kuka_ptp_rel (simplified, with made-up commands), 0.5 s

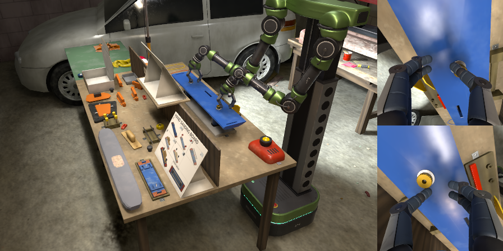R joints 53 14 102 19 -80 153, 422 -610 145, 0 0 -100, -92 39 0, 32, tips 0 -25 145, 12 24 146, -12 24 146. L joints -55 13 103 -19 -81 -152, 405 -176 145, 0 -1 -100, 91 -41 0, 35, tips 0 28 146, 12 -24 147, -12 -24 147. Torso joints 687. Base. Camera 1340 1359 1154, -34 -77 -54, -91 41 -1

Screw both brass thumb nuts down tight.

R: PTP_REL {A1 1.56, A2 1.90, A3 -2.02, A4 7.25, A5 -3.98, A6 -11.05}
L: PTP_REL {A1 -1.12, A2 1.89, A3 -1.73, A4 -6.51, A5 -3.79, A6 9.82}
L: GRIP(32.4)
L: SET_thumb({thumb_x 0.0, thumb_y -5.7, thumb_z -1.0})
SET_base({forward 0.3, left -0.2, turn_left -0.02})
